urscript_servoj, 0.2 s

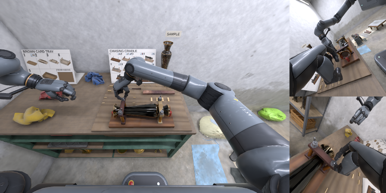R joints 73 26 -61 86 95 -66 -33, 533 136 166, 0 0 -100, -18 98 0, 4, tips 15 33 123, 25 62 124, 6 44 67, -13 41 59. L joints 52 107 -60 97 159 -74 -88, 458 382 225, 3 -26 -96, -16 95 -26, 8, tips 17 -29 107, 25 -64 109, 6 -44 75, -13 -40 66. Torso joints 627. Base. Head 0 47. Camera 129 1 602, 68 0 -73, 0 -100 0
servoj([1.2729, 0.4471, -1.0615, 1.4991, 1.6518, -1.1519, -0.5694]) # right
rq_move(245) # right
set_thumb([0.015, 0.033, 0.123]) # right
set_index([0.025, 0.062, 0.124]) # right
set_middle([0.006, 0.044, 0.067]) # right
set_ring([-0.013, 0.041, 0.059]) # right
servoj([0.9142, 1.8637, -1.0401, 1.6948, 2.7795, -1.2849, -1.5361]) # left
rq_move(233) # left
set_thumb([0.017, -0.029, 0.107]) # left
set_index([0.025, -0.064, 0.109]) # left
set_middle([0.006, -0.044, 0.075]) # left
set_ring([-0.013, -0.040, 0.066]) # left
set_torso([0.627])
set_base([0.000, 0.000, 0.0000])
set_head([0.0012, 0.8213])

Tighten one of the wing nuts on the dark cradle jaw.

servoj([1.2670, 0.4972, -1.1076, 1.5876, 1.5487, -1.0551, -0.3400]) # right
rq_move(243) # right
set_thumb([0.017, 0.031, 0.124]) # right
set_index([0.025, 0.061, 0.124]) # right
set_middle([0.006, 0.044, 0.070]) # right
set_ring([-0.013, 0.041, 0.062]) # right
servoj([0.9128, 1.8592, -1.0415, 1.6916, 2.7771, -1.2837, -1.5376]) # left
rq_move(234) # left
set_index([0.026, -0.063, 0.109]) # left
set_torso([0.629])
set_base([0.000, 0.000, -0.0003])
